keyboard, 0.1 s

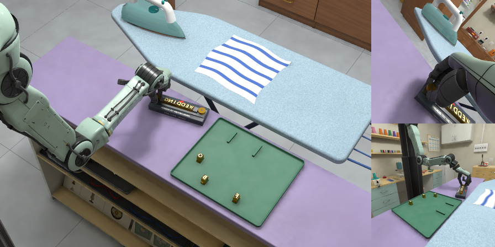R -115 1358 1282, 0 100 3, 20 -3 98, 15, tips 17 39 148, 32 71 149, 9 73 150, -13 49 70. Camera 1408, -1 76 65, 100 1 0

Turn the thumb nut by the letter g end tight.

> a1 r1 e3 x14
